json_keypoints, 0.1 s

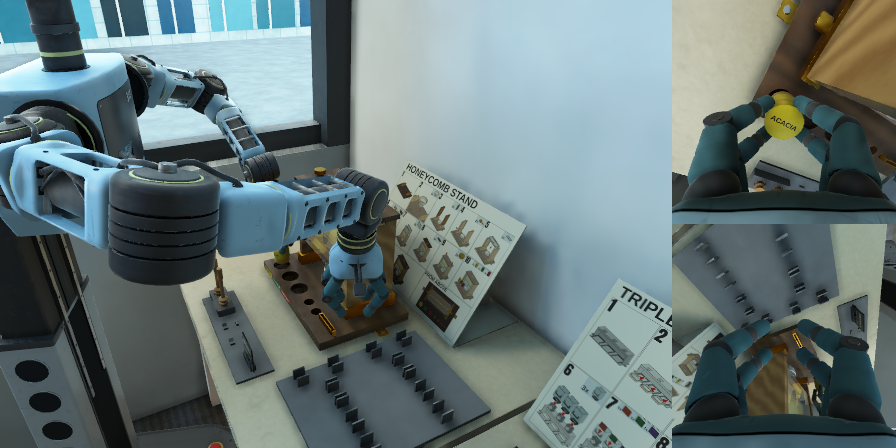R 485 -198 220, 2 17 -98, -99 11 0, 27, tips 18 -22 131, 19 22 131, -19 22 131, -19 -22 132. L 374 237 86, 15 5 -99, 74 -67 7, 17, tips 19 17 130, 19 -17 130, -19 -18 130, -19 18 130. Base. Camera 360 -822 717, 13 87 -48, 99 -15 0
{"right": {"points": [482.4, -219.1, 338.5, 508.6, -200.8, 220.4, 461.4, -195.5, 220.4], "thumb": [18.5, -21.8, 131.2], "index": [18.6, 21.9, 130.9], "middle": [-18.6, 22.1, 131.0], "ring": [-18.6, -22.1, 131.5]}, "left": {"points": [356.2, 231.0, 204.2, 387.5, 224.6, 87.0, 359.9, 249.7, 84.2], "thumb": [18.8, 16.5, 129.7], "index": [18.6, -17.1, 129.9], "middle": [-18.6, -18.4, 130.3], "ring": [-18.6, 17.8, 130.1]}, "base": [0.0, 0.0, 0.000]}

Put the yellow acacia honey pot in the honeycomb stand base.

{"right": {"points": [481.9, -218.9, 338.8, 508.1, -200.5, 220.7, 460.9, -195.3, 220.6], "thumb": [18.5, -21.9, 131.2], "index": [18.6, 22.0, 130.8], "middle": [-18.6, 21.6, 130.9], "ring": [-18.6, -22.2, 131.5]}, "left": {"points": [354.3, 231.5, 196.5, 381.1, 229.9, 79.0, 364.5, 245.1, 77.2], "thumb": [18.1, 3.8, 124.8], "index": [18.6, 2.7, 121.7], "middle": [-18.6, 3.4, 121.3], "ring": [-18.6, -3.0, 121.2]}, "base": [-0.1, -0.1, 0.000]}
